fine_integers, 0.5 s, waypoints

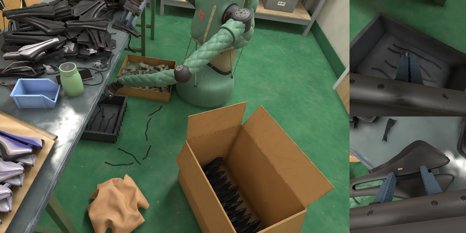R 718 -155 766, 61 5 -79, 8 -100 0, 50. L 975 -144 236, 72 -21 -66, -37 -92 -11, 2. Camera 1424 1138 1506, -47 -49 -73, -78 61 9
71814,-15503,76642,-29509,-1235,-10036,4952,97451,-14401,23600,27461,-6032,12753,162

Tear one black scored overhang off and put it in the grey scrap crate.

71807,-15535,76386,-29516,-1204,-9938,4965,97225,-14163,14305,29155,-7181,10485,0
